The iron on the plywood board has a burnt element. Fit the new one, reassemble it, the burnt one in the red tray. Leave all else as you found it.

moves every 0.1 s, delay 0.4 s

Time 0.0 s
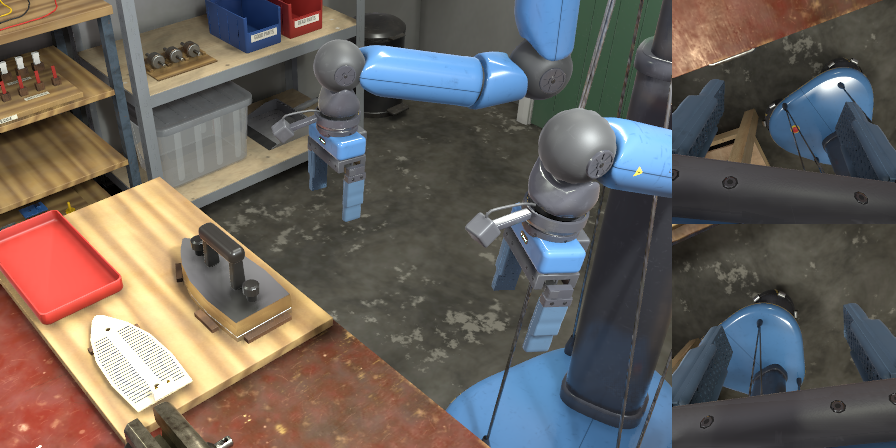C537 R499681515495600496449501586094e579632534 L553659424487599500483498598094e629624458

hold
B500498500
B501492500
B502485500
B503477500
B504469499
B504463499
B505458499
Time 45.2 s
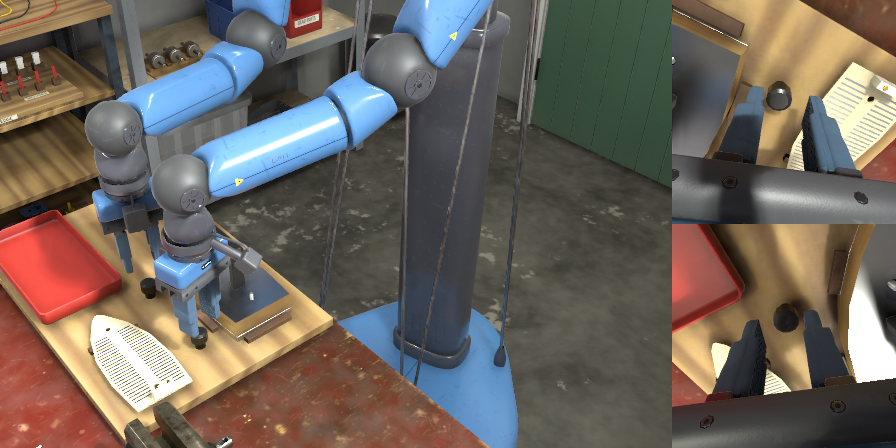C537 R425688489503600496594499534034e468629558 L451689456496600502449500414034e522613492

R503486506499541484500 L507490495514458504500
R504486505500541483500 L507490495515459503500
R506487505501540481505 L508490496517460502503
R510489504502539480500 L509491496518460501500
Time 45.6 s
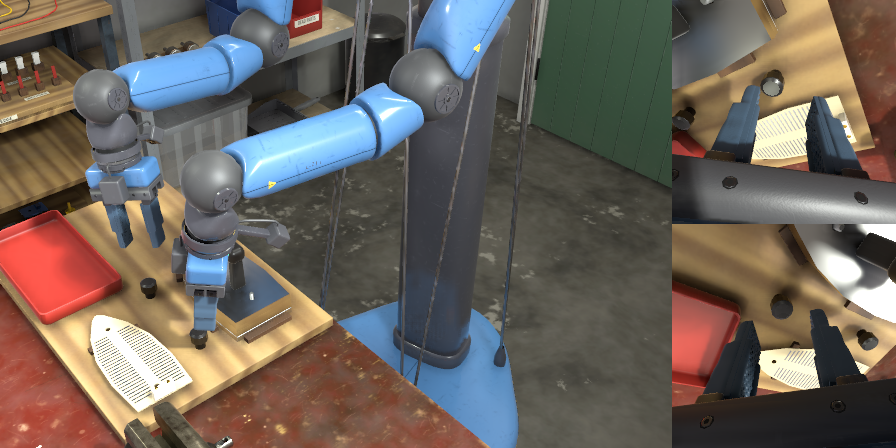C537 R426681492513598483594482472043e469630563 L454684454484598510510512401040e531618492

R514490502503539479500 L510493496519460500500
R520492500505538478500 L512494497521461499500
R524494498506537477505 L515495498522462499503
R527495496506536475500 L517497499523463498500
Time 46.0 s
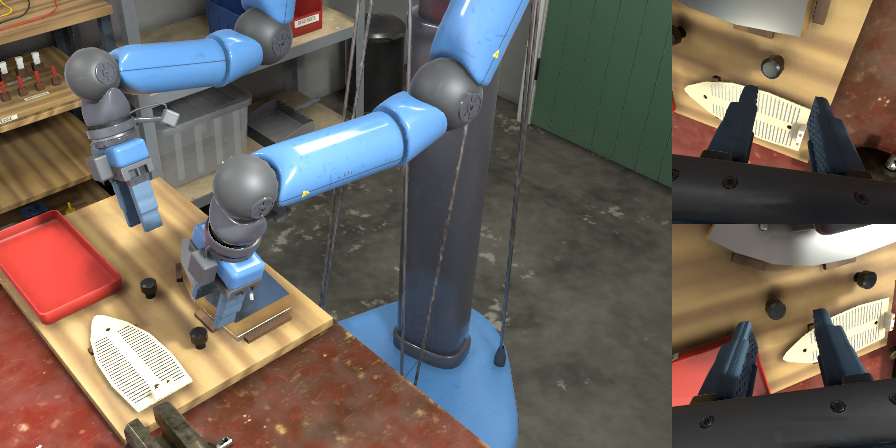C537 R428675494524592471553462424048e470631567 L457679452470594518564534431043e538621491

R529496496507535474500 L518498500524463497500
R530497496508533474500 L519499500525464496500
R528497496508530476503 L519499500526466495503
R522497497507524480500 L519499500526467495500
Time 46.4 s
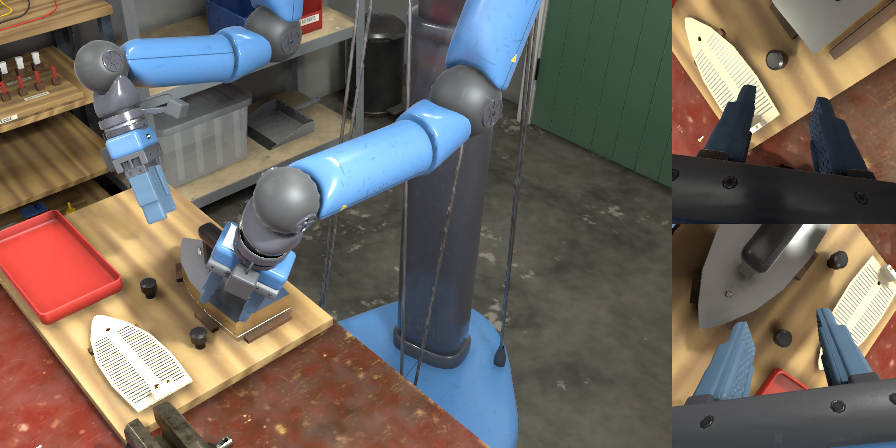C537 R436671494534585460489461409053e475632572 L463676451458587525589545492046e545624492

R515498498506517484500 L518500500525470495500
R509499499503509491500 L514500500521477495500
R503500500501503497500 L510500500516484496500
R500500500 L505500500509491498500
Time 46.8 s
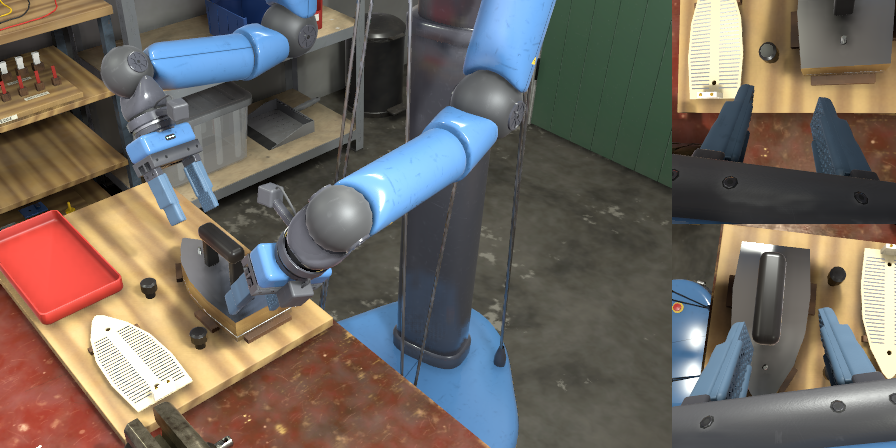C537 R449670492542576450435486425056e481632578 L471676450448579531578530555049e552627494

R499500500
hold
L500499500
R501501500500500500497
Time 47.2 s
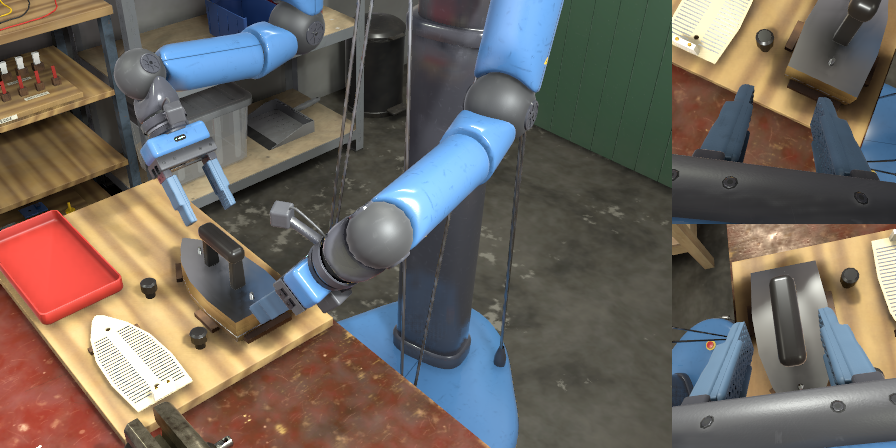C537 R453669492544572447423500437056e484632580 L478676450441573535553502585049e557628496

R504508496
R507517491500499501500
R509523488
R511525487499499500497
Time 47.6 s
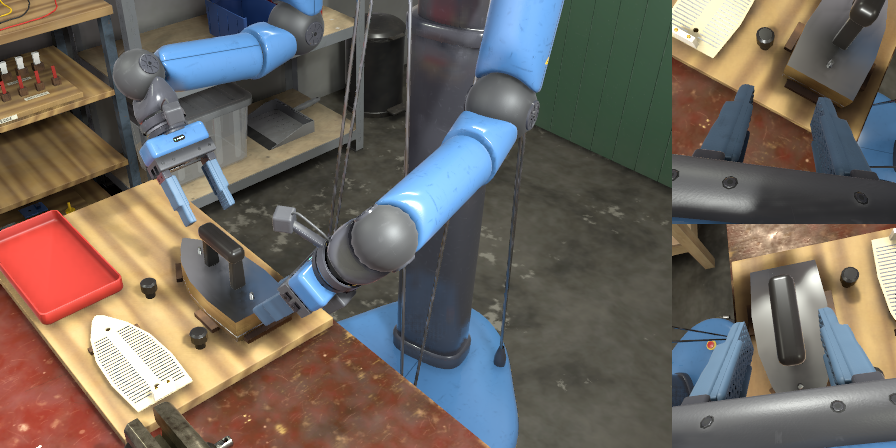C537 R453669492544572447423501437056e483632580 L478676450440572536551500586049e557628496

R510520489
R507513492
R504507495
R502503497
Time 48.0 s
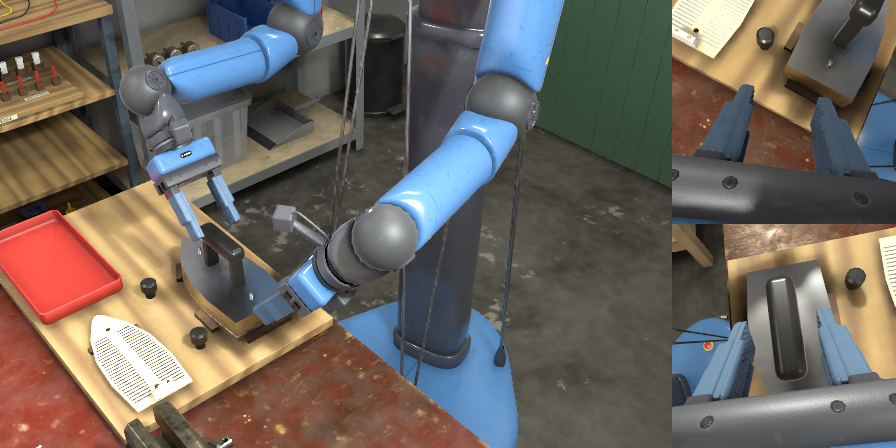C537 R456676488544572447423500436053e483632579 L478676450440572535551500586049e557628496

hold
hold
R500500501500500500460
R500500501500500500460
